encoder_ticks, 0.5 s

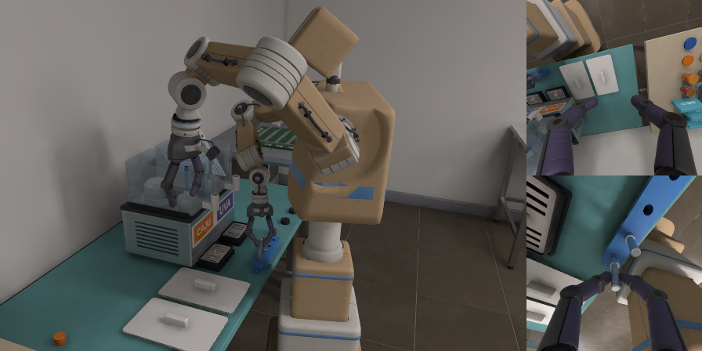R joints 75 19 -125 116 -45 -27 -19, 211 -124 97, -5 20 -98, -96 -27 0, 6, tips 0 -10 146, 0 13 146. L joints 151 45 -128 115 -77 36 37, 347 331 474, 8 -4 -100, 42 91 0, 48, tips 0 33 146, 0 -32 146. Torso joints 589. Base. Camera 106 1172 868, 7 -93 -37, -100 -9 3
2903,2266,622,3365,1538,1744,1829,6,0,-10,146,0,13,146,3761,2556,591,3357,1172,2456,2469,48,0,33,146,0,-32,146,589,0,0,2048

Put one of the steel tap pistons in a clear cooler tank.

2977,2201,705,3425,1420,1761,2162,0,0,1,140,0,-5,138,3760,2556,591,3357,1172,2456,2469,49,0,33,145,0,-32,146,589,0,0,2048
